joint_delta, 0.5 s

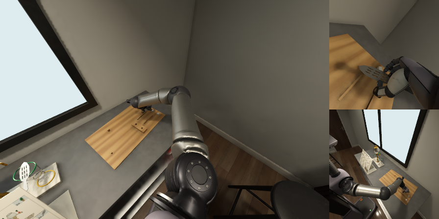R joints 106 65 41 78 63 65 -55, 490 -514 79, 16 -2 -99, -11 -99 0, 17, tips 14 17 90, 14 57 91, 5 37 57, -8 35 51. Torso joints 828. Base. Head -61 46. Camera 90 -74 682, 33 -61 -72, -88 -48 0

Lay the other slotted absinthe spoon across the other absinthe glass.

R648542540653477622430498t500501499i500498499m500500500r500500499 B500500500
